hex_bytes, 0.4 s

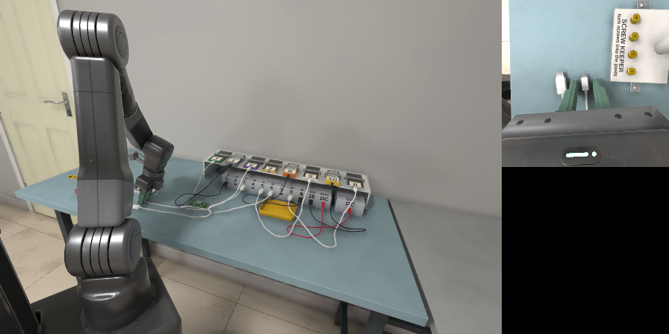R -375 489 779, -38 92 8, 21 0 98, 25. Base. Camera 505, 2 40 92, 100 -5 0

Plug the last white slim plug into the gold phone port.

800800800800800800FFF800800800
